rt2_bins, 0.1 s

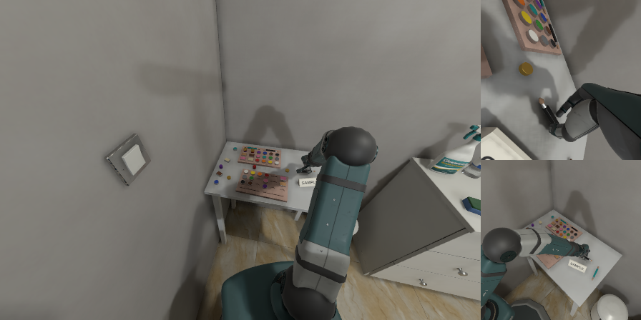R 589 -319 18, -3 -35 -93, 100 -9 0, 8, tips 15 31 124, 15 64 125, 7 44 74. Base. Camera 22 160 687, 72 -11 -68, -15 -99 0

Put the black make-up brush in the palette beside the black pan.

0 128 128 128 128 128 128 249 128 130 128 128 125 128 128 128 128 128 128 128
